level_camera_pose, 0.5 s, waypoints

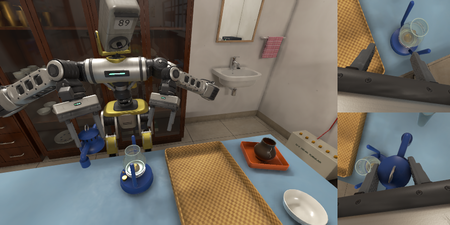R -234 305 353, 32 86 -39, -77 0 -64, 56. L -34 350 482, -21 80 -56, -94 0 34, 73. Base. Camera 581, 0 51 86, 100 -1 0
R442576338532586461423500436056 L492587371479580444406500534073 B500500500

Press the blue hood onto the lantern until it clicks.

R464581350532586461423500436046 L505586380478576439406500535073
